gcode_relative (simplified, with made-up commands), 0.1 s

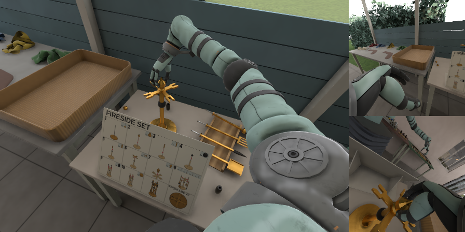R 544 -372 308, 0 0 -100, -1 100 0, 27, tips 13 20 104, 20 60 105, 5 60 105. L 459 358 322, -11 -64 -76, -99 17 0, 46, tips 13 -10 105, 18 -68 105, 3 -69 105. Base. Head -39 44. Camera 96 -52 703, 51 -46 -73, -63 -78 5

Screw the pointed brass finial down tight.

T1 G91 G1 X-0.2 Y-0.3 Z0.0 A0.0 B0.0 C-7.1 S12.8
T1 M100 (thumb) 0.0 1.5 0.0
T1 M100 (index) -0.3 -1.3 -0.4
T1 M100 (middle) 0.4 -1.4 -0.4
T2 G91 G1 X0.0 Y0.0 Z0.0 A0.0 B0.0 C0.0 S46.8
